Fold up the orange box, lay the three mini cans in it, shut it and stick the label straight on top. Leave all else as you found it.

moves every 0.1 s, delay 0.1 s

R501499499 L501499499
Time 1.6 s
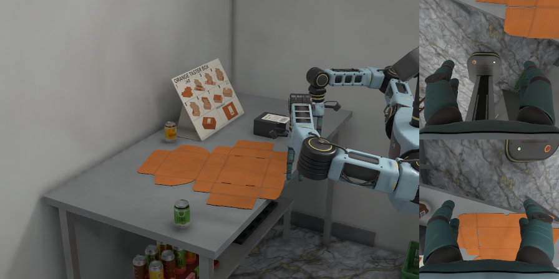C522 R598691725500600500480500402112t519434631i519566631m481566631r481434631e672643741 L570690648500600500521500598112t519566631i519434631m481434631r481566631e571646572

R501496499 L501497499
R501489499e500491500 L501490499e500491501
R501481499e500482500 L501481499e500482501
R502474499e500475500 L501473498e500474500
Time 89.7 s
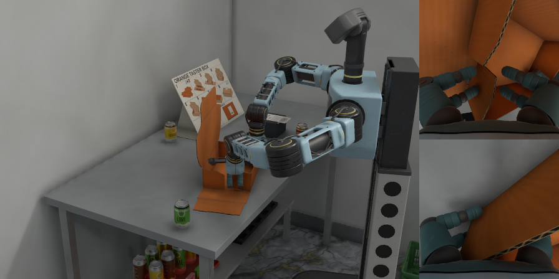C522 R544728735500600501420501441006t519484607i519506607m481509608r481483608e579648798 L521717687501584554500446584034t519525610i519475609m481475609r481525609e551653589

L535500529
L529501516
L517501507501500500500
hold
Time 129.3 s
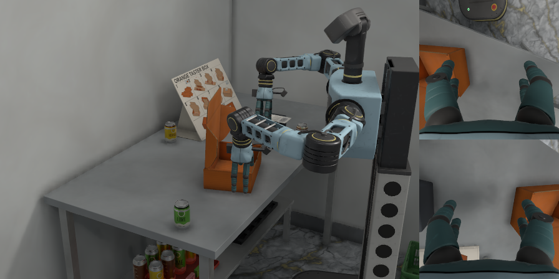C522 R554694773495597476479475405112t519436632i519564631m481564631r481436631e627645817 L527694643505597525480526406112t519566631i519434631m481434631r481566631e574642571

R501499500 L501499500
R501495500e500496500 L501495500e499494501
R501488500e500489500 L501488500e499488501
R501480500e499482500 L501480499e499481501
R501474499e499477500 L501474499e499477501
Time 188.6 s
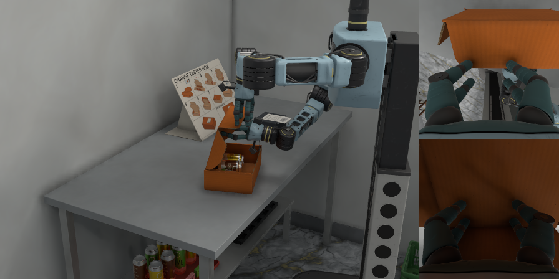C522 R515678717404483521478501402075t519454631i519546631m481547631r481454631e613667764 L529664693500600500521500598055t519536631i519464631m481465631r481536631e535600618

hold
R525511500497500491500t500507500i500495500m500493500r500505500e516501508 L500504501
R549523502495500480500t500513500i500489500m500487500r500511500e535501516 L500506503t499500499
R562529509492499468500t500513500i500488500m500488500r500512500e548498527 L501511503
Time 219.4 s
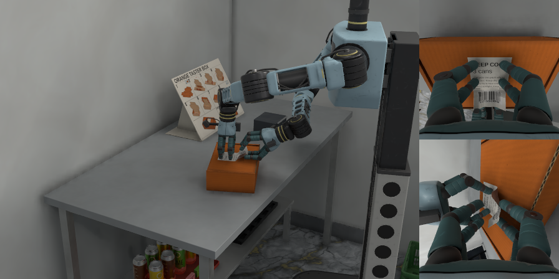C522 R533699708413547514548588503025t519482632i519524631m481521632r481483631e597659774 L515704711499600500516500599035t519525631i519474631m481473631r481526632e537619644

R521497495i500496499m500494498
R522497495m500494497 Lm500501500
R516498496i500499500m500495497 Lt499501500r500502501
R510499497i500499500 Lm500502500r500500501
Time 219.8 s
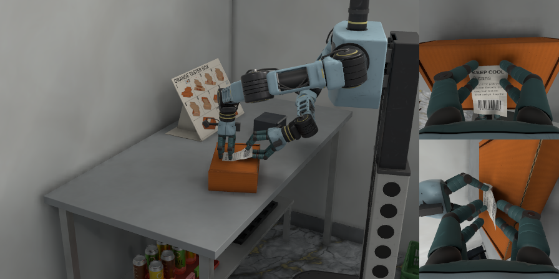C522 R538699707413547514548588503021t519482632i519520631m481518632r481483631e599660774 L515704711499600500516500599034t519525631i519475631m481472631r481528631e537619644

Ri500498500m500497498
Lm500502500r500500501
hold
Rt500502499m500499499r500501500 Lt500500501m500502500r500499501
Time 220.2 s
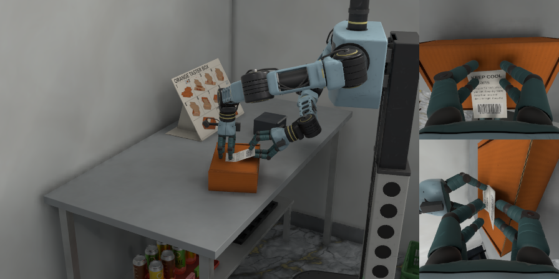C522 R541699707413547514548588503019t519482632i519518631m481516630r481483631e600660774 L515704711499600500516500599035t518526631i519475631m481473631r481527631e537619644

R501500499499499500500t500506499i500496500m500501500r500505500 Lm500502500
R500501499499497500500m500501501
R499502500500496500500t500504500i500496500m500501500r500505500 Lr500499500
R499503500500495500500t500504500i500496500m500501500r500505500
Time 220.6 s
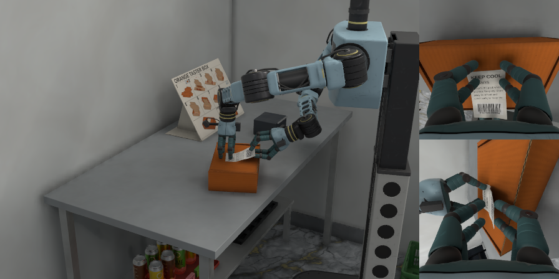C522 R541699707413547513548588502012t519487631i519515631m481517631r481486631e600660774 L515704711499600501516500599035t518525631i519474631m481475631r481527631e537619644

R500504501500496500500t500504500i500496500m500501500r500505500 Lm500499500r500498500
R501504500t500504500i500496500r500505500
R501504500t500504500i500502500r500505500
R501503500500499500500t500504500r500505500 Lt501501500
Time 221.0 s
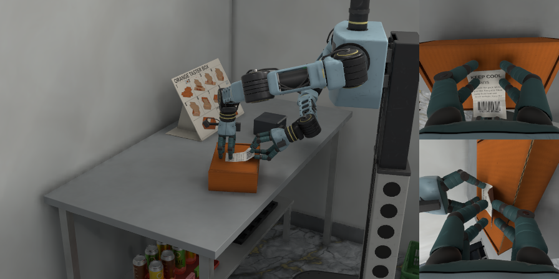C522 R541700707412547509548588505003t519492631i519511631m481517631r481491631e600659776 L515704711498600501516500599035t518525631i519474631m481475631r481527631e537619644

Rt499501499i500497499m500497499r500503498 L500504498r500498500
Rt499504497i500489496m500490497r500508495
Rt500507496i500482493m500484494r500513492 Lr500497500
Rt500509495i500483492m500484493r500514492
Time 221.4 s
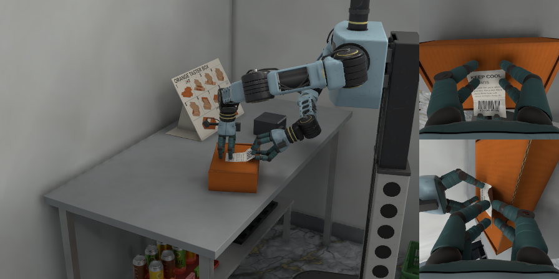C522 R541701707412547508547588505000t518495630i519510630m481514630r481497629e601659776 L515704711499600501516500599035t519525631i519474631m481475631r481527631e537619644

Rm500488495
Rm500490496
hold
Lr500496500
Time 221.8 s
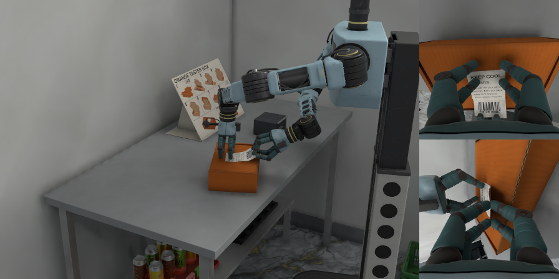C522 R541701707412547508548588505000t518496629i519508629m481510629r481498629e601659776 L515704711499600500515500599035t519525631i519474631m481475631r481526631e537619644

Rm500490495 Lt499501499
hold
R499500500 Lt499501500m500499501
hold
Lt500499500r500496500
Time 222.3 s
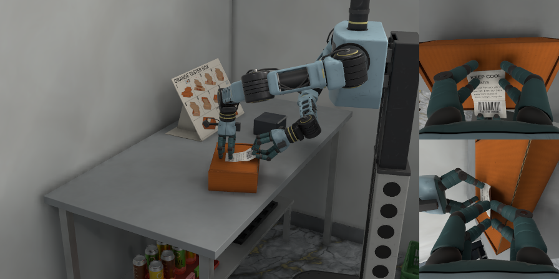C522 R541701707412547508548588505000t518496629i519508629m481510628r481498629e601659776 L515704711499600500515500599036t518526631i519474631m481475631r481526631e537619644

R499500500 Lt501499500i500501500
hold
Lr500495500
hold
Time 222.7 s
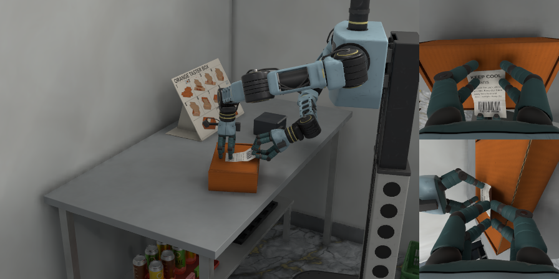C522 R541701707412547508548588505000t518496629i519508629m481510628r481498629e601659776 L515704711499600500515500599035t519526631i519475631m481475631r481526631e537619644

L500502498t500494500i500507500m500507500r500491500
L500495497499498500500t500497500i500502499m500503499r500497499
L500488492499496499500t500490498i500515496m500517495r500483495
L498487478t500479491i500532485m500533484r500466484
L496490463t500470484i500543472m500543471r500456471
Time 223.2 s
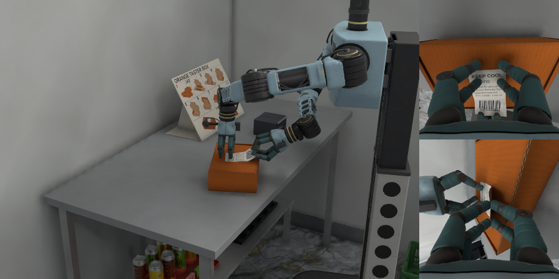C522 R540701707412547508548588505000t518496629i519508629m481510628r481498629e601659776 L515703711499600500514500599024t519521630i519480630m481480630r481521630e536619643

L494496450t500501503i500496504m500496504r500504504
L494500445t500508505i500489506m500492505r500508505
L495503450i500491505m500493504r500507504
L496506459t500499500i500501501m500501500r500499500
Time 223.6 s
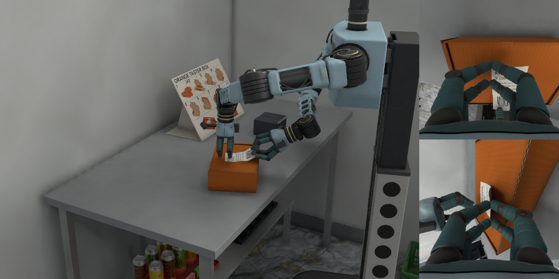C522 R540701707412547508548588505000t518496629i519508629m481510628r481498629e601659777 L513701697500600500512500599003t519512629i519493628m481492628r481509628e535616630

L498510474500500500500t500487495i500518492m500517492r500482492
R499498500500500499500 L499512486t500497499i500503499m500503499r500496499
R495491501500500495500 L500510495t500492497i500511495m500512495r500488495
R490483501499500491500 Lt500506503i500489504m500492504r500508504
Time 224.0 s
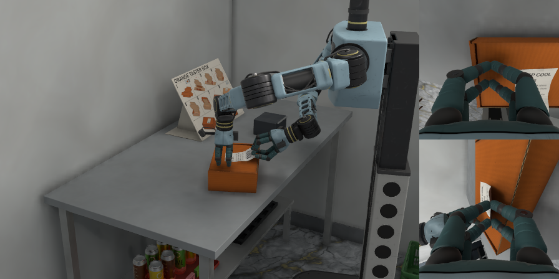C522 R540701707412547508548588505000t518496629i519508629m481510628r481498629e601659777 L512704686500600500512500599000t519509628i519496627m481494627r481506628e536616621

R486479502499500488500 Lm500492503
R483479502498500487500 Lm500492503r500508503
R482482503498500486500 Lt499506502m500496501
R482484503498500486500 Lt499506502i500496502r500504501
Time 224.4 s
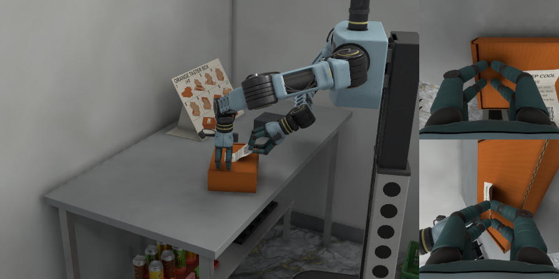C522 R537695708418557507558582504000t518496629i519508629m481510628r481498628e597657778 L512704685499600500512500599006t519511630i519489630m481488630r481511630e536616621

R486484502499500489500 Li500496502r500504501
R489485502499500492500 Lt500506503i500496502m500499501
R491485502 Li500495502r500503501
R493486502 Lt500506502r500503501
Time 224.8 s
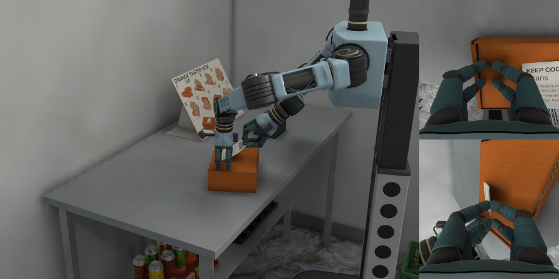C522 R532690708427568506568573503000t518496629i519508629m481510628r481498628e593654778 L512704686499600500512500599008t518512630i519488630m481486631r481514631e536616621

R496485502500500502500 Lt500507502i500495502r500501500
R498484501501501505500
R501483501501501508500 Lt500507502
R502484501501502509500t500507497i500485492m500489495r500511494 Li500495502r500499500
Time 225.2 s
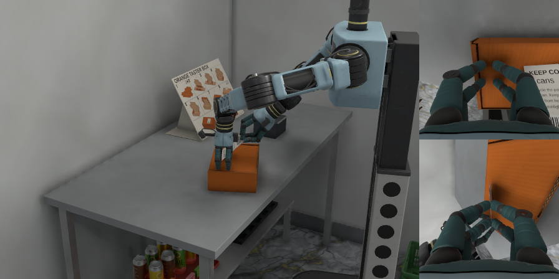C522 R530685709427568506568573503000t518496629i519508629m481510628r481498628e592653778 L512704686499600500512500599010t518513631i519487631m481486631r481515631e536616621

R502489500501501507500
Lm500500499
Lt500506502i500494502
hold
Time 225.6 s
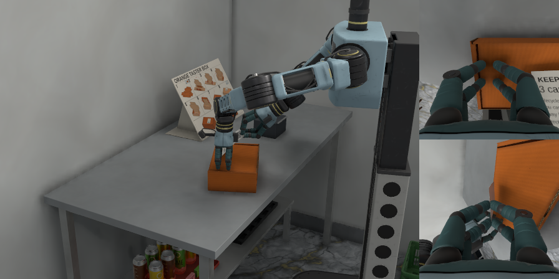C522 R530681709422562508562578502000t518496629i519507629m481510628r481498628e591652778 L512704686499600500512500599011t518514631i519487631m481486631r481514631e536616621

hold
R496508503496504500500 Lm500500501
R493516505492507501500
R493521505491507501500
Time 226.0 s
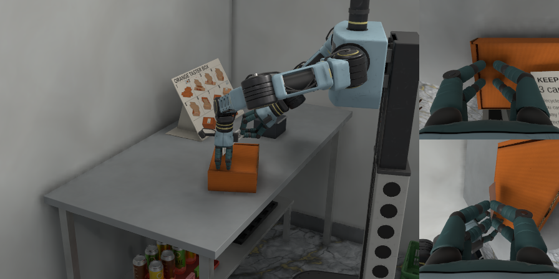C522 R530681709422562508562579501000t518496629i519507629m481510628r481498628e592653778 L512704686499600500512500599011t519514631i519487631m481486631r481514631e536616621

R498519503493505501500 Li500493502
R505515501496503500500
R510512499
R512512498
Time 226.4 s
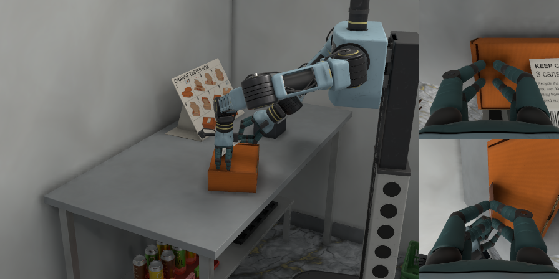C522 R528688710422562509561579490000t518496629i519507629m481510628r481498628e594654778 L512704686499600500512500599012t519514631i519486631m481486632r481514631e536616621

R511512498
R510514499
R509515499
R508516499
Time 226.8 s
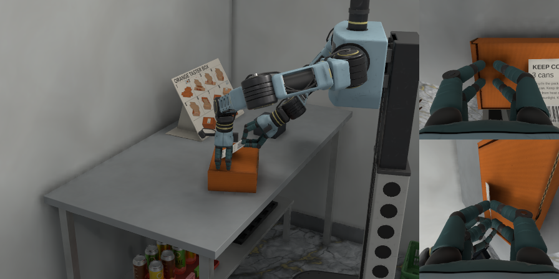C522 R532692710422562509561579490000t518496629i519507629m481510628r481498628e597656778 L512704686499600500512500599012t519514631i519486631m481486632r481514631e536616621

R506516499
R505515500
R504514499
R503512500
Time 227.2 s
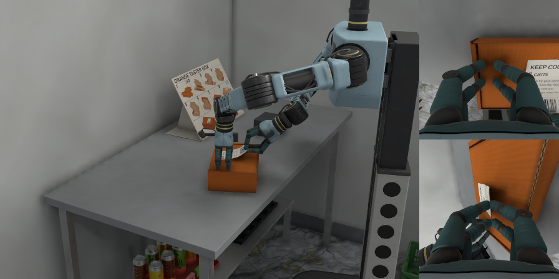C522 R534697710422562509561578490000t518496629i519507629m481510628r481498628e598657778 L512704686499600500512500599012t519514631i519486631m481486632r481514631e536616621

R502511500
hold
hold
hold
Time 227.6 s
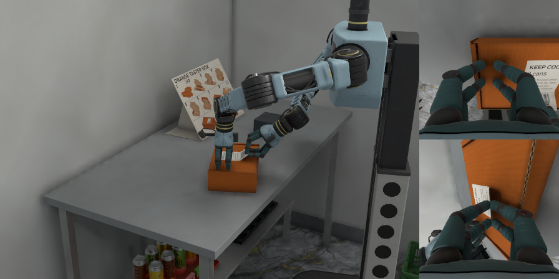C522 R535701710422562509561578490000t518496629i519507629m481510628r481498628e599658777 L512704686499600500512500599012t519514631i519486631m481486632r481514631e536616621

hold
L501495499t500518501i500481500m500488499r500511500
R500500500 L501487501t500521501i500478500
L503485511t500519500i500485500
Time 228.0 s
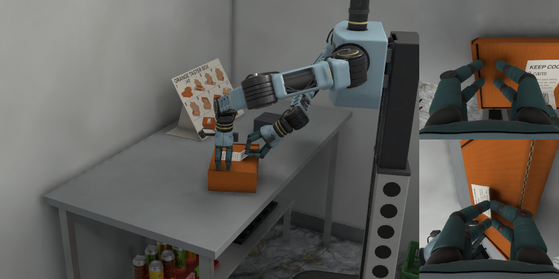C522 R535701710422562509561578490000t518496629i519507629m481510628r481498628e599658777 L512704686499600500512500599029t519524632i519479632m481481631r481519631e536616621

L507487524500499500500t500501499i500496500m500496500
L512493539t500493499i500505500
L514497550
R500501500 L515500553t500495500i500505500
